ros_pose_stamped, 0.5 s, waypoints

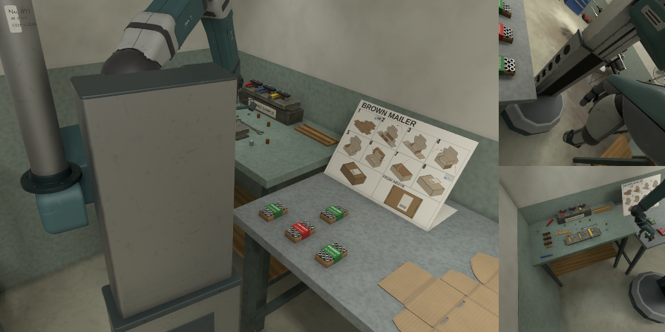R 294 -293 960, 6 11 -99, -75 66 3, 36, tips 15 12 125, 15 82 126, 7 43 74. Base. Camera -672 175 1536, 74 -45 -50, -50 -87 4
pose: {position: {x: 0.2938, y: -0.2932, z: 0.9595}, orientation: {x: -0.411, y: 0.909, z: 0.040, w: 0.049}}
gripper: {position: 0.0358}
thumb: {thumb_x: 0.0145, thumb_y: 0.0116, thumb_z: 0.1248}
index: {index_x: 0.0151, index_y: 0.0816, index_z: 0.1256}
middle: {middle_x: 0.0066, middle_y: 0.0432, middle_z: 0.0738}
base: {forward: 0.0000, left: 0.0000, turn_left: 0.000}

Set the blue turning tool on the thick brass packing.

pose: {position: {x: 0.2951, y: -0.2929, z: 0.9592}, orientation: {x: -0.410, y: 0.910, z: 0.041, w: 0.049}}
gripper: {position: 0.0362}
thumb: {thumb_x: 0.0146, thumb_y: 0.0117, thumb_z: 0.1248}
index: {index_x: 0.0152, index_y: 0.0819, index_z: 0.1255}
middle: {middle_x: 0.0066, middle_y: 0.0432, middle_z: 0.0740}
base: {forward: 0.0745, left: -0.0003, turn_left: -0.010}
